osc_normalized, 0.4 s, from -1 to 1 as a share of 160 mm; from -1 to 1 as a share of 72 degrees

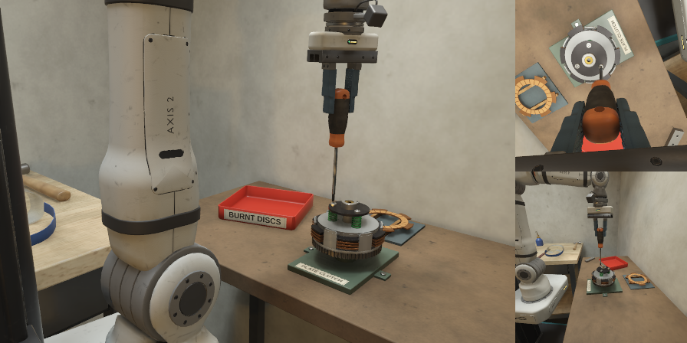R 434 57 296, 0 1 -100, -97 24 0, 31. Camera -158 -445 384, 61 75 -26, 78 -63 2

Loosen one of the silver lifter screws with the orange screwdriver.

[-0.008, -0.004, -0.049, 0.000, 0.000, 0.173, 1.00]
